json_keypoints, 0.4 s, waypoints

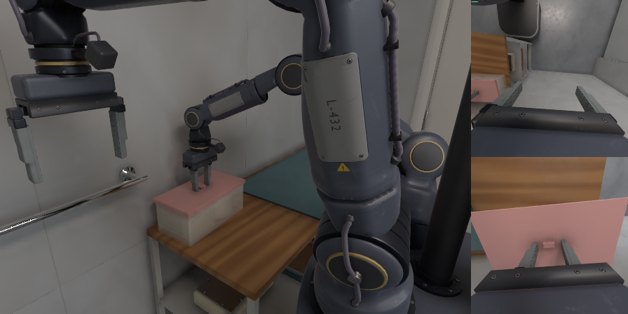R 609 -33 130, 0 -1 -100, -5 100 -1, 46. L 406 399 387, 0 0 -100, 0 100 0, 110. Base. Camera -13 567 534, 59 -73 -34, -78 -63 0
{"right": {"points": [608.5, -32.5, 249.9, 610.6, -66.3, 130.1, 607.1, 0.0, 129.8]}, "left": {"points": [406.2, 399.3, 506.7, 405.9, 464.1, 386.6, 405.9, 334.1, 386.9]}, "base": [0.0, 0.0, 0.000]}

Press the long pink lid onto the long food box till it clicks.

{"right": {"points": [596.6, -39.9, 279.2, 598.8, -72.9, 159.1, 595.2, -6.7, 159.2]}, "left": {"points": [405.8, 398.8, 506.6, 405.7, 463.7, 386.5, 405.7, 333.7, 386.6]}, "base": [-0.1, 0.5, 0.000]}
